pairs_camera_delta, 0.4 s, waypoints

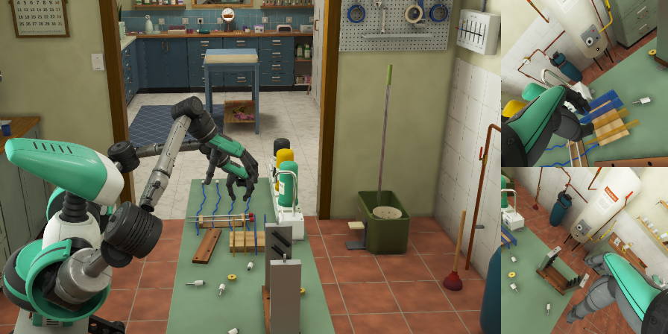R -53 29 1374, 1 93 37, 97 -9 21, 96, tips 15 -12 123, 21 106 124, 4 106 125, -13 107 122, -28 104 102. L -39 105 1863, 0 93 37, -100 2 -7, 24, tips 15 -27 125, 24 -65 126, 6 -66 125, -10 -40 66, -21 -39 60. Base. Camera 984, -1 -93 -37

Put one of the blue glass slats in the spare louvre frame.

L: position x=+54 y=+62 z=+44 rotation rx=+0.3 ry=+3.1 rz=+0.7 grip=-12 thumb thumb_x=+0 thumb_y=-3 thumb_z=+0 index index_x=+0 index_y=+2 index_z=+0 middle middle_x=+0 middle_y=+3 middle_z=+0 ring ring_x=+0 ring_y=+0 ring_z=-1 little little_x=+0 little_y=-1 little_z=+0 | base forward=+0 left=+0 turn_left=+0.0
